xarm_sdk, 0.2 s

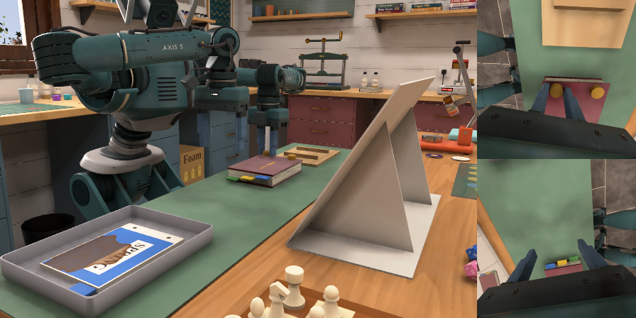R 417 -232 121, 0 1 -100, -100 1 0, 80. L 390 51 50, 0 0 -100, 98 -21 0, 29. Base. Camera 871 -941 291, -49 84 -23, 86 50 1
right.set_servo_cartesian([417.1, -231.5, 121.3, 179.8, 0.4, -90.6])
right.set_gripper_position(619)
left.set_servo_cartesian([389.6, 51.1, 49.7, 179.9, -0.1, 77.9])
left.set_gripper_position(224)
base.move(0.0, 0.0, 0.0)

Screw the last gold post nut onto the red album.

right.set_servo_cartesian([417.3, -231.6, 121.6, 179.8, 0.4, -90.6])
left.set_servo_cartesian([389.7, 51.1, 49.9, 179.9, -0.1, 107.4])
